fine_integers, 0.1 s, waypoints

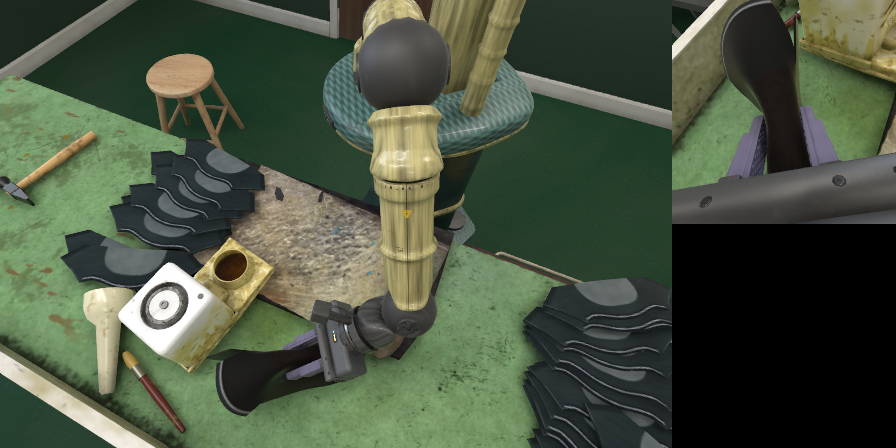R 416 471 105, 78 -10 -62, -13 -99 0, 33. Camera 406 645 758, -19 -52 -84, -94 34 0
41588,47104,10469,27686,-1855,13442,3275

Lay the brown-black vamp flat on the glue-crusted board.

39738,44747,10472,27671,-1887,13404,3203
